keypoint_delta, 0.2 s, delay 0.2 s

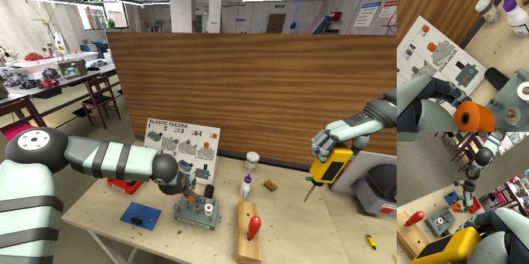R 319 268 279, 0 100 0, -99 0 13, 35, tips 14 10 105, 20 57 105, 5 58 105, -9 58 102. L -33 519 359, 0 100 -1, -27 -1 -96, 37, tips 13 -12 104, 20 -61 106, 5 -62 105, -9 -36 47. Base. Camera 672, 0 56 83, 100 0 0

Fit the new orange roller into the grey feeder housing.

R499499500486500501516500497t502546483i497475489m499487495r500495499 L493536501503501515496501486t501488498i499504500m500505499r500500500 B500500500
